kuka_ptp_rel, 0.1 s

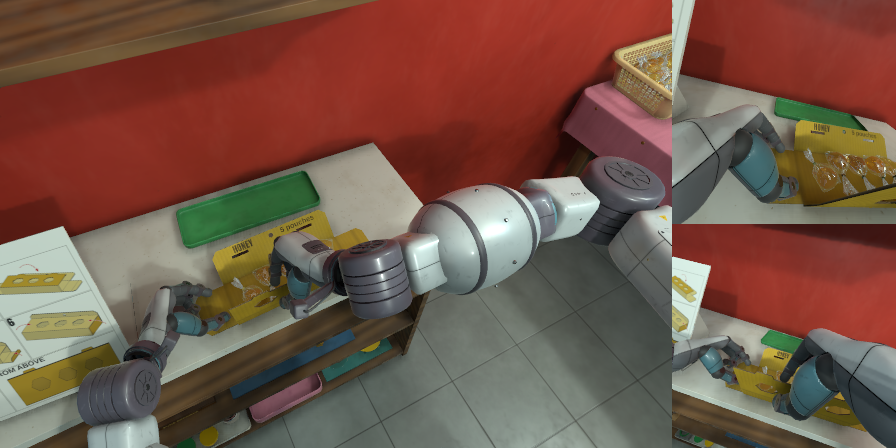R joints 116 25 -79 114 40 -82 99, 737 142 128, 13 35 -93, 99 -10 10, 11, tips 22 35 153, 24 78 155, 9 54 93. L joints 63 42 -14 99 65 -59 41, 832 266 20, 11 -71 -70, -99 -14 -1, 30, tips 23 -23 153, 22 -92 155, 9 -54 93. Torso joints 284. Base. Camera 397 222 782, 51 -29 -81, -51 -86 -1

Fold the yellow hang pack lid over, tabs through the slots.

R: GRIP(4.9)
R: SET_thumb({thumb_x 0.1, thumb_y 1.6, thumb_z 0.0})
R: SET_index({index_x 0.2, index_y -1.2, index_z 0.0})
L: GRIP(28.6)
